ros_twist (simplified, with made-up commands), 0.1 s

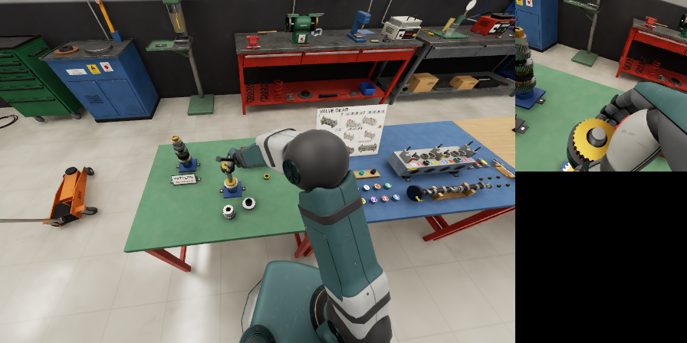R 475 490 213, -13 42 -90, 96 28 0, 58, tips 14 8 125, 21 81 126, 3 80 125. Base. Camera 12 196 841, 59 19 -79, 30 -95 0

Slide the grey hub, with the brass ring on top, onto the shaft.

twist: {linear: {x: 0.000, y: 0.000, z: -0.181}, angular: {x: 0.00, y: 0.00, z: 0.00}}
gripper: {position: 0.043}
thumb: {thumb_x: 0.000, thumb_y: 0.000, thumb_z: 0.000}
index: {index_x: 0.000, index_y: 0.000, index_z: 0.000}
middle: {middle_x: 0.000, middle_y: 0.000, middle_z: 0.000}
cmd_vel: {linear: {x: 0.000, y: 0.000}, angular: {z: 0.00}}
